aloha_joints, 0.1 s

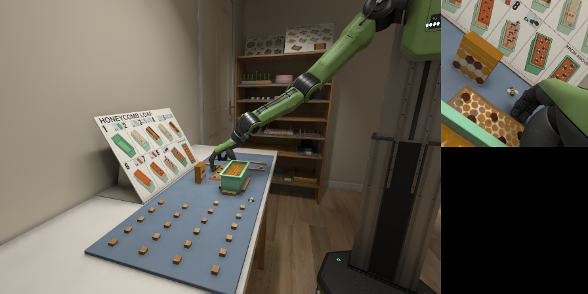R joints 17 35 42 -45 62, 434 -596 24, -4 -2 -100, 36 -93 0, 67, tips 15 6 124, 23 88 126, 7 87 126, -10 40 66. Torso joints 886. Base. Camera 1085 -89 330, -76 -61 -25, -62 78 -1
[0.289, 0.618, 0.731, -0.784, 1.082, 0.69, 0.015, 0.006, 0.124, 0.023, 0.088, 0.126, 0.007, 0.087, 0.126, -0.010, 0.040, 0.066, 0.886, 0.000, 0.000, 0.000]

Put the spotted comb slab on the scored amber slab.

[0.287, 0.618, 0.734, -0.786, 1.083, 0.67, 0.015, 0.010, 0.124, 0.023, 0.087, 0.125, 0.006, 0.085, 0.125, -0.010, 0.040, 0.067, 0.886, 0.000, 0.000, 0.000]
